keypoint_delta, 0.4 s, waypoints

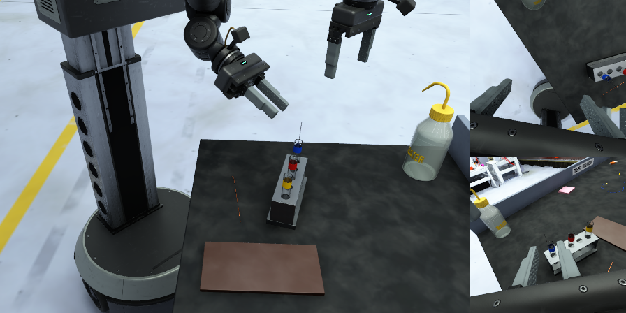R 91 394 689, 71 44 -55, -60 -3 -80, 30. L 240 336 776, 0 100 0, -72 0 -69, 110. Camera 1410, 1 60 80, 100 -2 0

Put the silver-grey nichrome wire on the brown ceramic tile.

R506520497507486499508486498 L500500499
